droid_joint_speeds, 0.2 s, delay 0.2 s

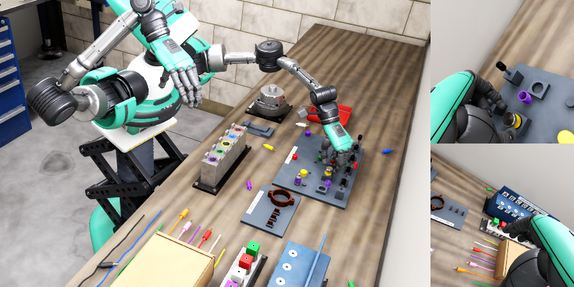R joints 153 58 -80 99 -80 109 -138, 430 -253 1239, 0 0 -100, 100 0 0, 96, tips 15 -12 123, 21 106 124, 4 106 125, -13 107 122, -28 104 102. L joints 120 30 -103 65 93 -56 19, 722 136 945, -1 0 -100, -95 31 1, 18, tips 15 -24 124, 15 -70 125, 6 -44 74, -10 -40 66, -21 -39 59. Torso joints 153. Base. Camera 1051 -952 1744, -48 67 -57, 78 62 7

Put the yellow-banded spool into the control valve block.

[0.00, 0.00, 0.00, 0.00, 0.00, 0.00, 0.00, 0.00, 0.000, 0.000, 0.000, 0.000, 0.000, 0.000, 0.000, 0.000, 0.000, 0.000, 0.000, 0.000, 0.000, 0.000, 0.000, -0.01, 0.00, 0.00, -0.01, 0.00, 0.01, 0.00, 0.93, 0.001, -0.017, 0.000, 0.000, 0.017, 0.000, 0.000, 0.000, 0.000, 0.000, 0.000, 0.000, 0.000, 0.000, 0.000, 0.000, 0.000, 0.000, 0.00]
